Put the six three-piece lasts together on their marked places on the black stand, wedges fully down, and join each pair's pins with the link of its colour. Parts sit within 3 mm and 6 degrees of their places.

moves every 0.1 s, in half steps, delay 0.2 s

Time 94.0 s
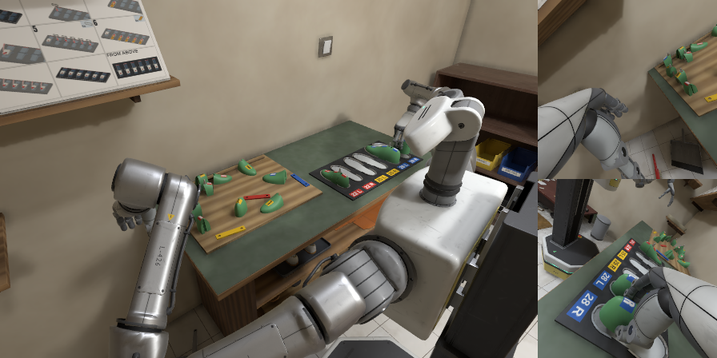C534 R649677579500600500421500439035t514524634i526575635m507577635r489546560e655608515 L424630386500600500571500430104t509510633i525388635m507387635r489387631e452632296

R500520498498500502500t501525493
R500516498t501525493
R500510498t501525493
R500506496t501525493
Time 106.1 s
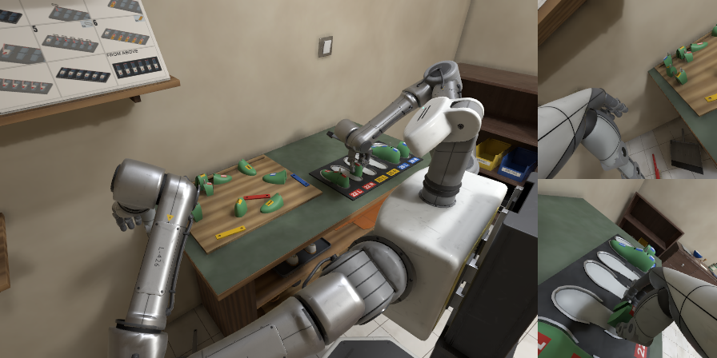C534 R585679531500600500579500561027t515529634i526573635m507572635r488547560e642584514 L424631386500600500571500430104t509510633i525388635m507387635r489387631e452632296

Rt499524492
Rt499524492
Rt498524492
R500500498t498523492
R500510498500500502500t498523492
R502518498500500504500t498523492
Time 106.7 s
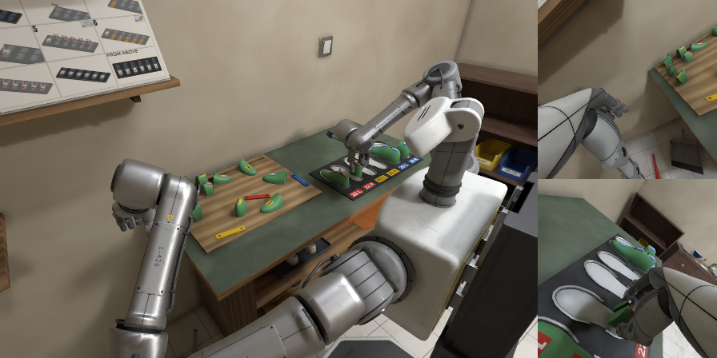C534 R585679531500600500579500561027t515529634i526573635m507572635r488547560e641585514 L424630386500600500571500430104t509510633i525388635m507387635r489387631e452632296

R502518498t498523492
R502514498t498523493
R502510498t498523493
R502508500t498523493
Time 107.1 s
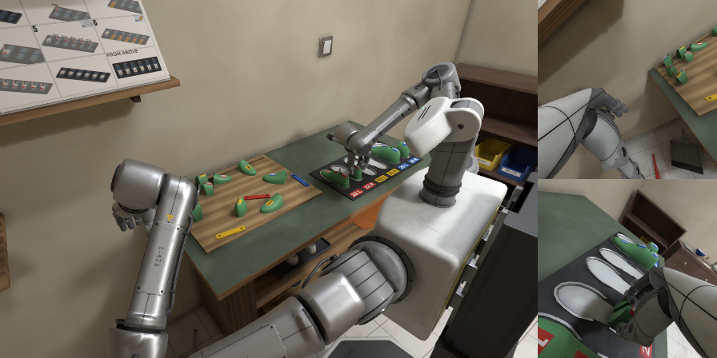C534 R585682531498600500579501561027t515529633i526573635m507572635r488547560e641586514 L424630386500600500571500430104t509510633i525388635m507387635r489387631e452632296

Rt498523493
Rt498524493
Rt498524493
Rt498524493
